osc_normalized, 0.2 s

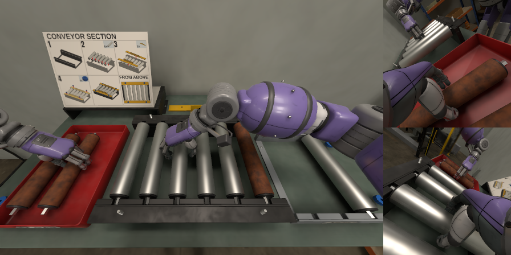R 405 36 83, 0 -1 -100, -1 100 -1, 55, tips 15 12 124, 24 81 125, 7 82 125, -10 41 65. L 392 405 35, 0 0 -100, 0 100 0, 55, tips 15 -11 125, 24 -82 126, 7 -81 126, -10 -40 65. Base. Head 0 47. Camera 184 0 448, 68 0 -73, 0 -100 0

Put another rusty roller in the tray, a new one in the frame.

[-0.006, -0.046, 0.179, 0.000, 0.000, 0.000, -0.14, 0.000, 0.000, 0.000, 0.000, 0.000, 0.000, 0.000, 0.000, 0.000, 0.000, 0.000, 0.000, -0.001, -0.029, 0.225, 0.000, 0.000, 0.000, -0.13, 0.000, 0.000, 0.000, 0.000, 0.000, 0.000, 0.000, 0.000, 0.000, 0.000, 0.000, 0.000, 0.000, 0.000, 0.000, 0.000, 0.000]
